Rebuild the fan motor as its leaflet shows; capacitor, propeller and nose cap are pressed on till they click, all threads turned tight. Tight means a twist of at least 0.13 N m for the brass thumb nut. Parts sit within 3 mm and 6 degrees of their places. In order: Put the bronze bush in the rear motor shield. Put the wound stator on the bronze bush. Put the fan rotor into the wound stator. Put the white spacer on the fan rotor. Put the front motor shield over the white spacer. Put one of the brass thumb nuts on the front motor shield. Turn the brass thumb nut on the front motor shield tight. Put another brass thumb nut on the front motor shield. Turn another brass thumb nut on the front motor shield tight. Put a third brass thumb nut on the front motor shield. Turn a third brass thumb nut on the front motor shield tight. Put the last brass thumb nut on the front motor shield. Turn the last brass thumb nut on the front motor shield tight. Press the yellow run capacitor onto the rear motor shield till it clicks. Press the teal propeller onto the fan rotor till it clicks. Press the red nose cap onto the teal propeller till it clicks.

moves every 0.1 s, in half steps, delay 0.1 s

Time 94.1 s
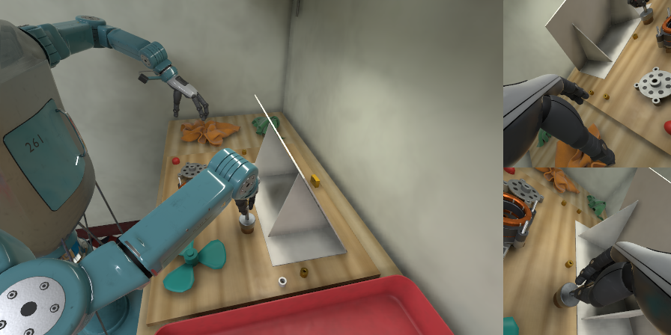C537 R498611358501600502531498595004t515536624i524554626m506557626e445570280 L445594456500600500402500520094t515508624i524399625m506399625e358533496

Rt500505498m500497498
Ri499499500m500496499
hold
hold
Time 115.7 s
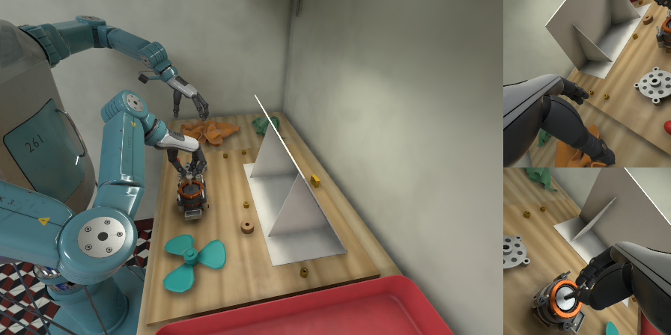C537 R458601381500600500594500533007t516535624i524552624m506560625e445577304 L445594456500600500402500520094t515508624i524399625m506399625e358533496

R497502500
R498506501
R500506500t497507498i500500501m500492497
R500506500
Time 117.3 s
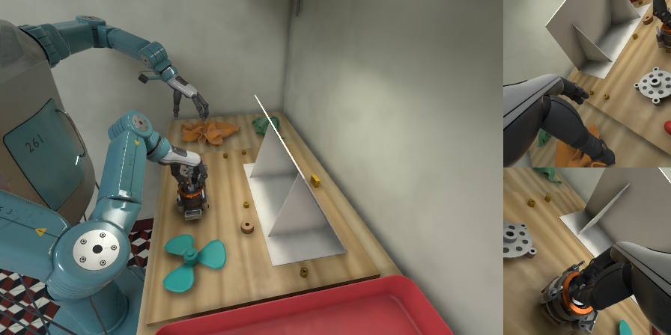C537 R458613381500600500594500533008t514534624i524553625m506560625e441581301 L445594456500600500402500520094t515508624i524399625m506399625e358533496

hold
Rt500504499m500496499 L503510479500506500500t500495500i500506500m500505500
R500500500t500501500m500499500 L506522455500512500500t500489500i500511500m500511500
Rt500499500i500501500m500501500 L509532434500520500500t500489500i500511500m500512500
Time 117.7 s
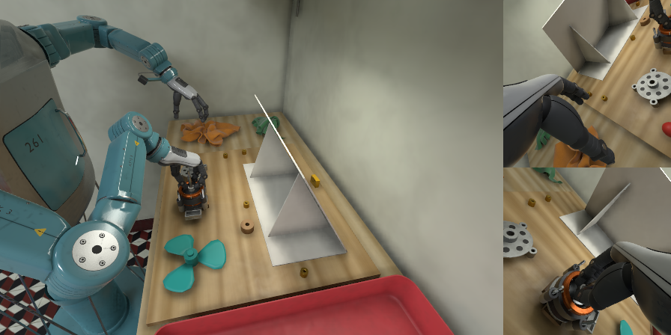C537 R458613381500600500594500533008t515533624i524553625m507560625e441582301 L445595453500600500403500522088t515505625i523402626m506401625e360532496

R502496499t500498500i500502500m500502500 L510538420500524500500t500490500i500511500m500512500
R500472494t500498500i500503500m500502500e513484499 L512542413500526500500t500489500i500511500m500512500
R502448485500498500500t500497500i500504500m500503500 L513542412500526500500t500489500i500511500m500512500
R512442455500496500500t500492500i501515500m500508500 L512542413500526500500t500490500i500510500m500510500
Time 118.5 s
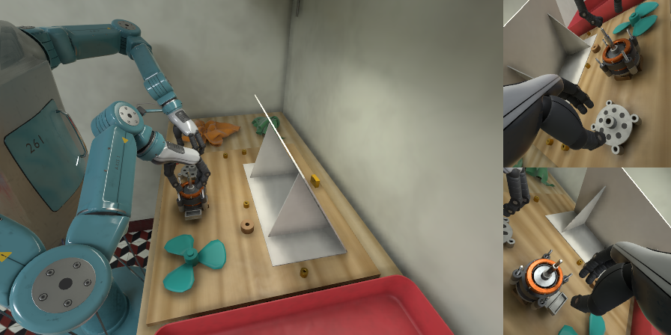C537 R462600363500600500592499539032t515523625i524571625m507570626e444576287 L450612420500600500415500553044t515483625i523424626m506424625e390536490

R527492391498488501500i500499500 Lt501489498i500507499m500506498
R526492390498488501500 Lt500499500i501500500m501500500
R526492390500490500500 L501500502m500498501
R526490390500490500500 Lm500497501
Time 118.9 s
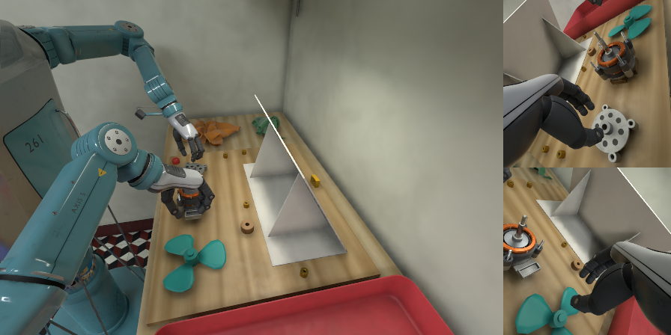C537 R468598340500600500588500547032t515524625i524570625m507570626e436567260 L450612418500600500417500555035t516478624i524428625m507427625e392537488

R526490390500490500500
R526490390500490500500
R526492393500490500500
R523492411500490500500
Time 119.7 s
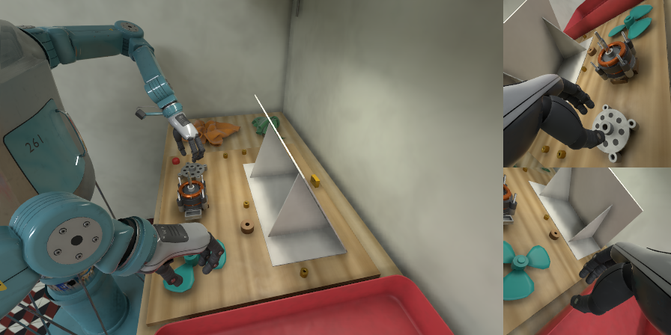C537 R477595304501600500582499557032t515524625i524570625m507570626e412542233 L450612418500600500417500555041t515481625i524426625m506425625e392537488

hold
hold
L500516500
L500534500
L502542499
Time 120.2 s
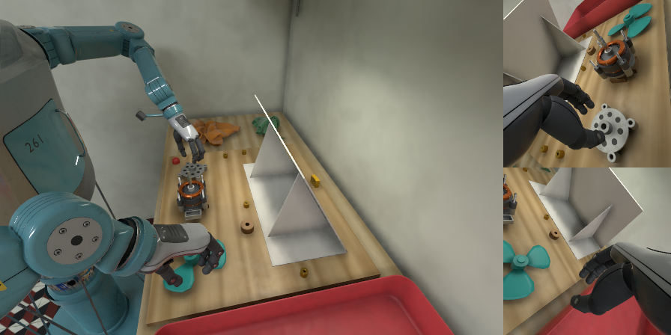C537 R476595305501600500582499557032t515524625i524570625m507570626e412542233 L450615418500600500416500555041t515481625i524426625m506425625e393538488

L502540499
L500536500
L499530498
L500518500
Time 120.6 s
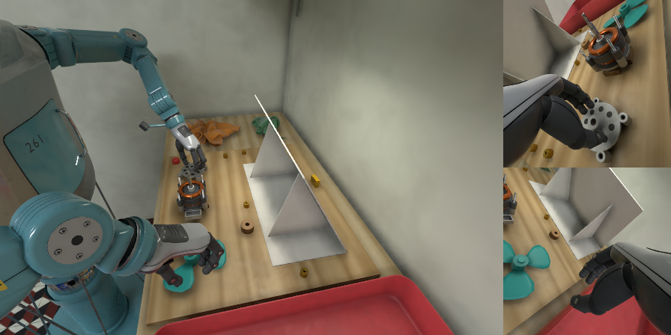C537 R476595305501600500582499557032t515524625i524570625m507570626e412542233 L450623418500600500417500555041t515481625i524426625m506425625e394543487

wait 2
Lt500496500i499503500m500503500
Lt500493500i499505500m500505500
hold
Lt500494500i500505500m500505500
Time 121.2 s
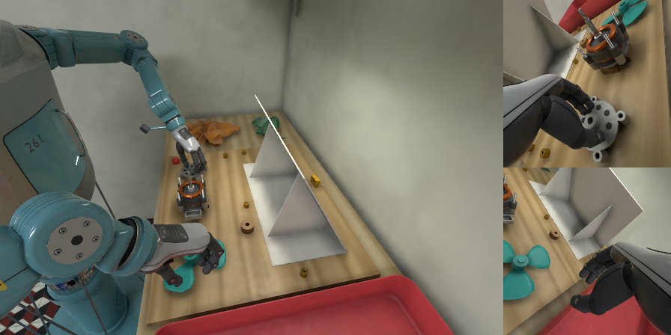C537 R476595305501600500582499557032t515524625i524570625m507570626e412542233 L450624418500600500417500555036t515479625i524428625m506428625e394544486

Lt500495500i500505500m500505500
Lt500495500i500505500m500505500
Lt500494500i500505500m500505500
Lt500494500i500505500m500505500
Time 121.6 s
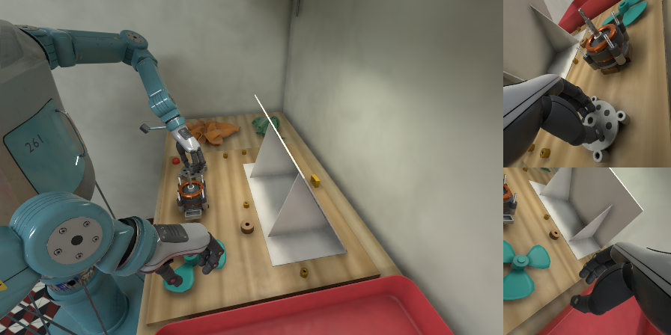C537 R476595305501600500582499557032t515524625i524570625m507570626e412542233 L450624418500600500417500555025t515473625i523434625m506434625e394544486

Lt500494499i500505500m500505500
Lt500499499i500505500m500501500
Li500506500
Lt500490498i500503499m500504499
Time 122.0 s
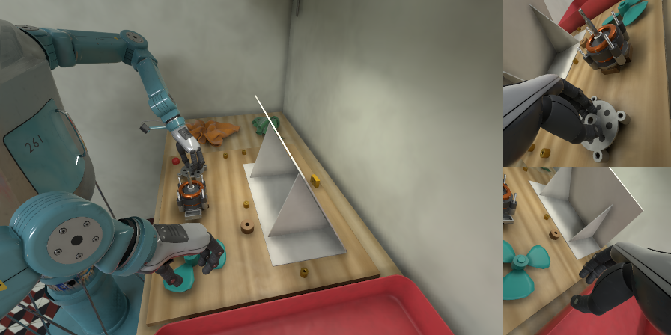C537 R476595305501600500582499557032t515524625i524570625m507570626e412542233 L450624418500600500417500555019t515472625i524440626m506437626e394544486

Lt501482496i499505498m500507498
Lt502477493i498507497m499509496
L500498500
L502478499i498509496m499510495
L502452496
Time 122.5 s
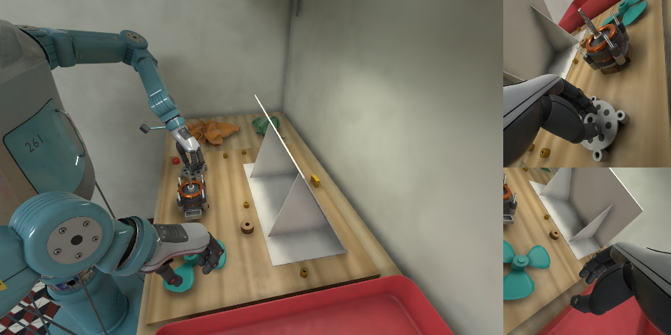C537 R476595305501600500582499557032t515524625i524570625m507570626e412542233 L450624418500600500417500555015t516469625i524440626m506438626e394544486

L502432490500498500500t501481494m500511496
L503424482500494500500e507462499
L507424465500490500500e523464490
L511426448500486500500e541472477
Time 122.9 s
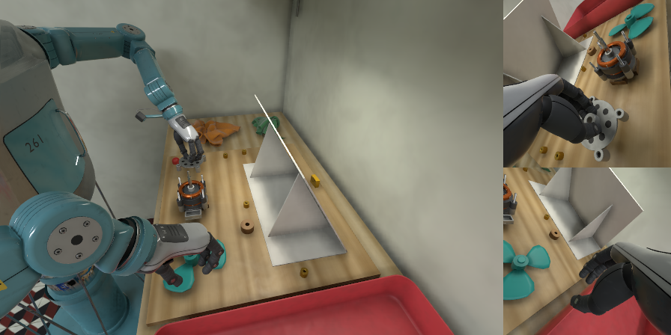C537 R476595305501600500582499557032t515524625i524570625m507570626e412542233 L450611416500600500415500553015t516469625i523440625m505438626e394538487

L515434432500480500500e559478464
L517440419500476500500e578480443
L519444412500474500500e584480429
L519448409500474500500e583480419
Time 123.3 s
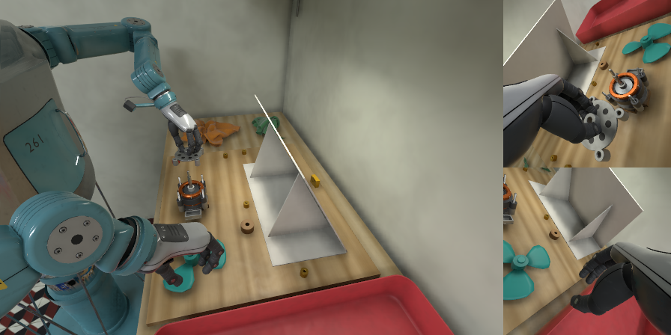C537 R476595305501600500582499557032t515524625i524570625m507570626e412542233 L453597402500600500409500541015t516469625i523440625m505438626e406533480

L517460410500474500500e577482412
L516476417500476500500e566490411
L511504445500484500500e541506438
L505530475499492498500e519522470
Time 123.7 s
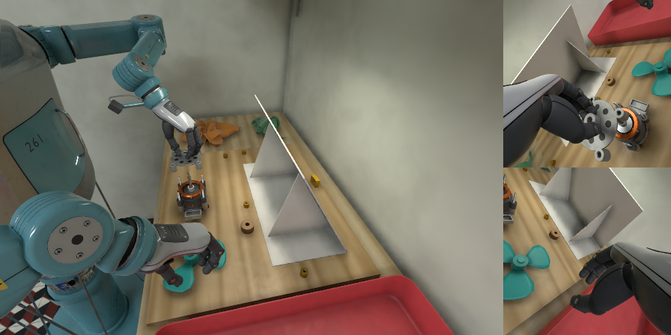C537 R476595304501600500582499557032t515524625i524570625m507570626e412542233 L457588382500600500402499521015t516469625i523440625m505438626e424530458

L502528493t500480494i499508498
hold
hold
hold
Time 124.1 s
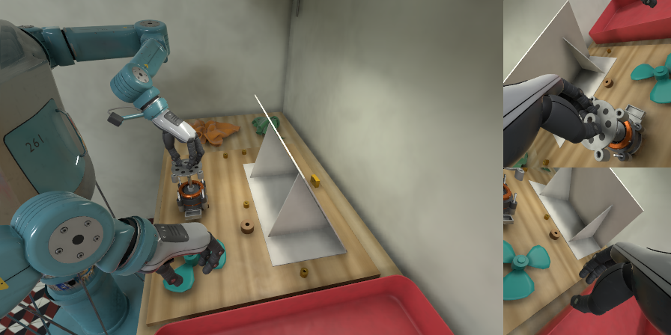C537 R476595305501600500582499557032t515524625i524570625m507570626e412542233 L458593380500600500402500519015t516468625i524440625m505437626e425532457

L502506499503504500500
L502512496506508500500
L502516496
L500520497
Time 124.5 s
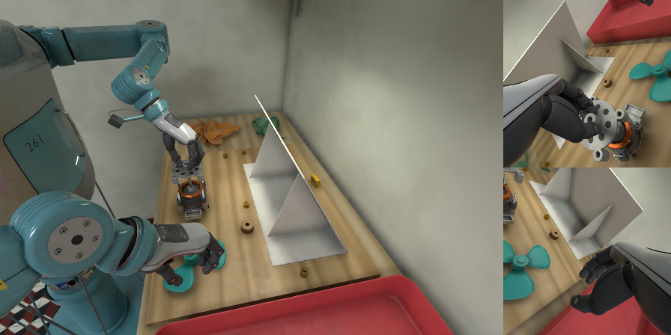C537 R476595305501600500582499557032t515524625i524570625m507570626e412542233 L458594380500600502402500522015t515468625i524440625m505437626e425532456

L500526500500502500500
L500530500
L500526500i498509497m500512495
L500522500
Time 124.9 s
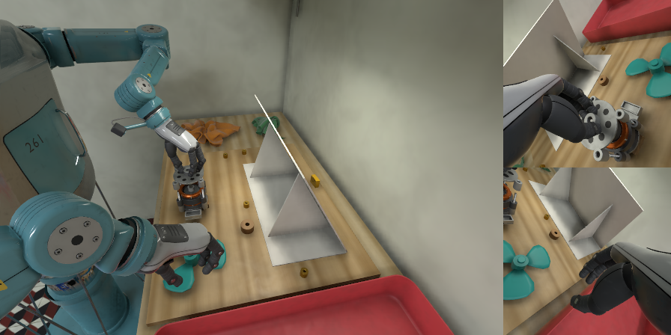C537 R476595305501600500582499557032t515524625i524570625m507570626e412542233 L458599379500600502403499524015t515468625i524440625m505437626e426536456

L498522501
L498526501
L500528500e502512496
L500528500e502510493
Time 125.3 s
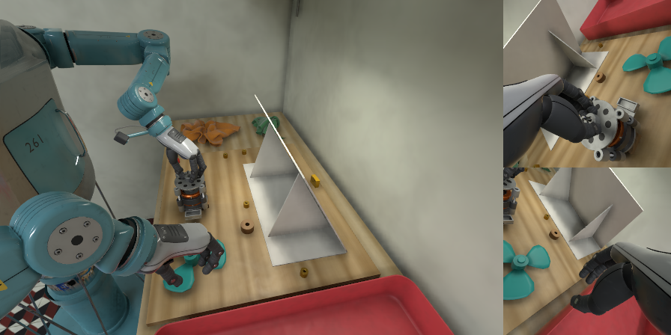C537 R476595305501600500582499557032t515524625i524570625m507570626e412542233 L458605379500600502403499524015t515469625i524440625m505437626e425540456

L500518500
hold
hold
hold
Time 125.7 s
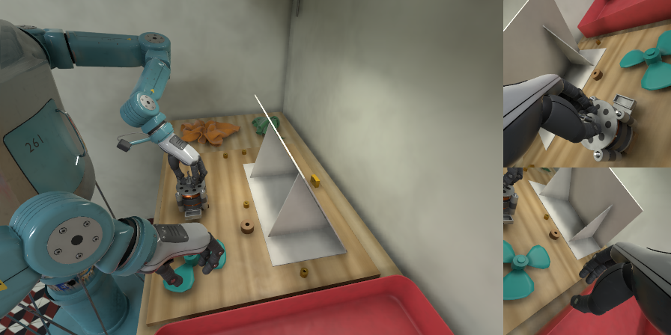C537 R476595305501600500582499557032t515524625i524570625m507570626e412542233 L458609379500600502403500524015t515469625i524440625m505437626e426541455

R507508523500490500500 L500498500t500490497i499504498m500506497
R513516552500478500500 Lt500499500i500500501m500501500
R522522577498470501500e561556542 Lt500501500i500499500m500499500
R526526591500464500500 L500494500t500501500i500498500m500498500
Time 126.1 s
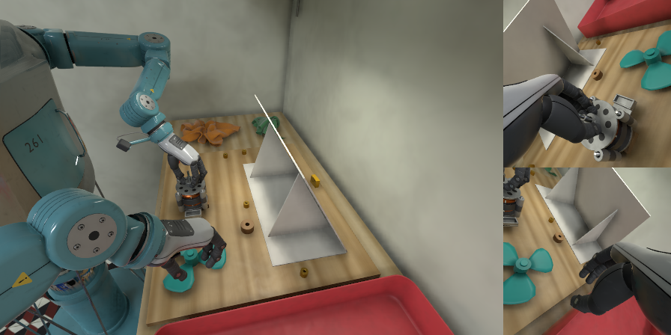C537 R478597310500600500578500563032t515524625i524570625m507570626e416547236 L458608379500600502403500524016t515469625i524440625m505437626e426541455

R529528597500460500500 L500474503t500502499i500498499
R527528598500460500500 L499452511t500502500i500497500m500497500
R527528598500462500500 L495446536t500507500i500491500m500493500
R527528598502462499500 L489450563t500506500i500492500m501495499
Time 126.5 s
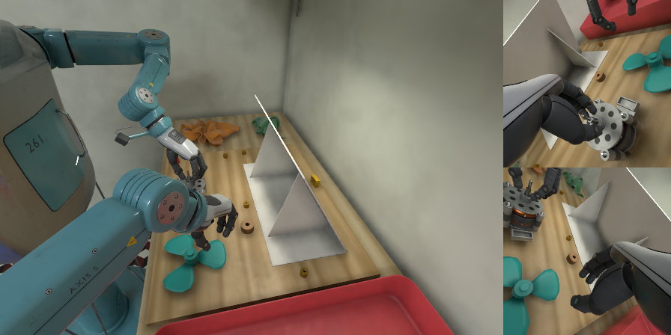C537 R484603332500600500554500584032t515524625i524570625m507570626e434561254 L458602381500600502403500524022t515472625i524437625m505434626e424536459

R526528597502462499500 L486466584498498501500e447466576
R526526597500462500500 L482482595t500501499
R529528597499460498500 L482492601
R527528598500460497500 L483494602500498500500
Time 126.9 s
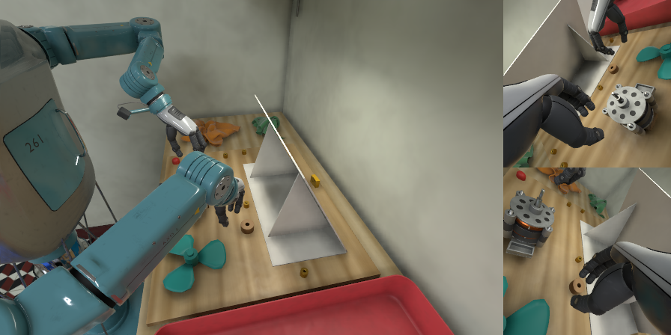C537 R489609351499600500532500595032t515524625i524570625m507570626e443565269 L455595397500600502403500523033t515477625i524429625m506430625e414532472

R526528597502462499500 L483494602
R526526591502464499500 L482492601500498500500e401490560
R525522577502470499500 L482492601498498501500
R517516556499478498500 L485492601498498501500
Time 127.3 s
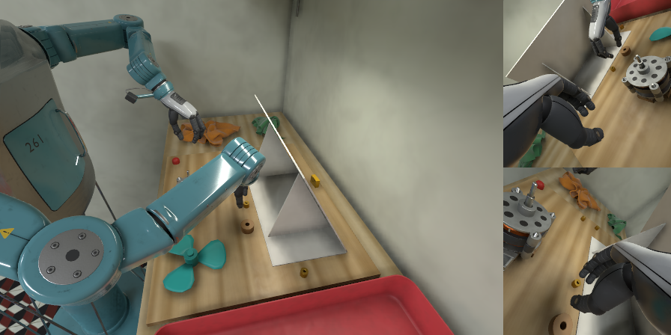C537 R495615372499600500503500600032t515524625i524570625m507570626e450566294 L451594419500600501402500522032t515477624i524429625m506430625e394531488

R509510529499488498500 L485494601
L483494600500498500500
L483492600
L484494594500498500500
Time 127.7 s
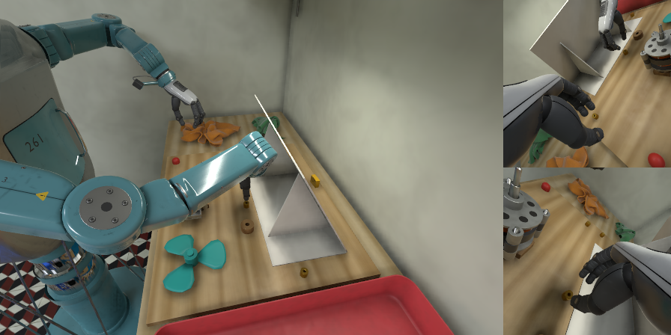C537 R497617379499600500492500600032t515524625i524570625m507570626e452564307 L447593440500600500402500520032t515477624i524429625m506430625e371531495

R500500500 L490510570
L494522542
L497518518
hold
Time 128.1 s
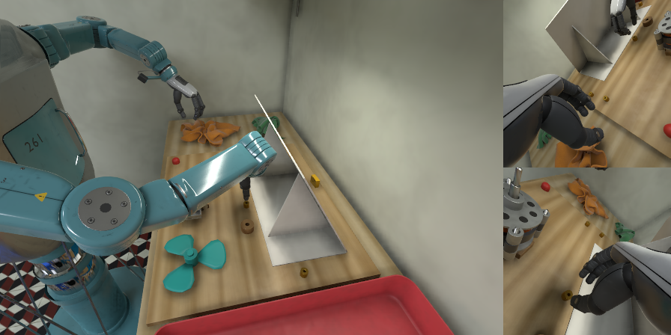C537 R497617379500600500492500600032t515524625i524570625m507570626e452564306 L445594456500600500402500520032t515477624i524429625m506430625e359533496

L498502501
hold
R500504500
R500518500
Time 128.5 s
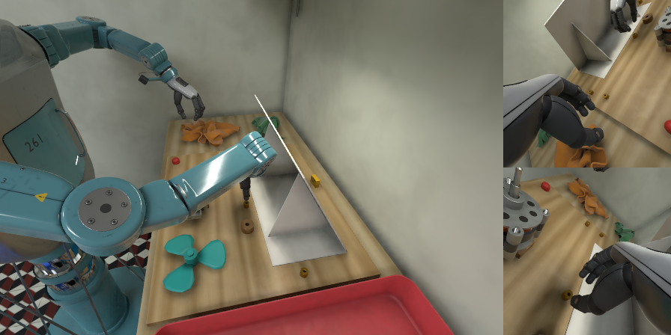C537 R497617379500600500492500600032t515524625i524570625m507570626e452564306 L445595456500600500402500520032t515477624i524429625m506430625e358533496

R498532501
R498540501
R501540502
R501536502
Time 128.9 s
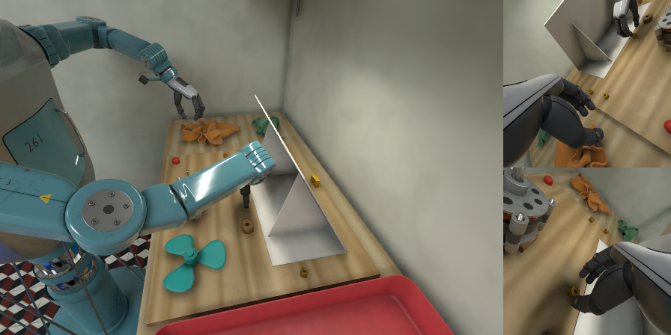C537 R497624379500600500492500600032t515524625i524570625m507570626e451566308 L445595456500600500402500520032t515477624i524429625m506430625e358533496

R500530500
R500518500
hold
R500500500
